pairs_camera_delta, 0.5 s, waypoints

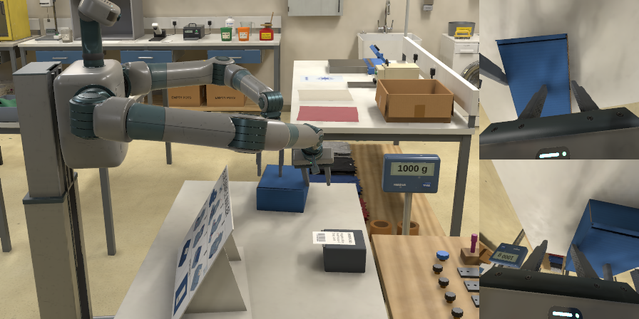R 271 77 2023, 21 57 79, -97 5 22, 60. L 108 47 2078, 0 95 32, -99 -4 12, 63. Base. Camera 1617, -2 -95 -33

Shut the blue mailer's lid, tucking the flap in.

R: position x=+6 y=-5 z=-4 rotation rx=+0.0 ry=+0.1 rz=+0.0 grip=+1 | L: position x=+0 y=-6 z=-3 rotation rx=+0.2 ry=-0.1 rz=+0.6 grip=-1 | base forward=+0 left=+0 turn_left=+0.0
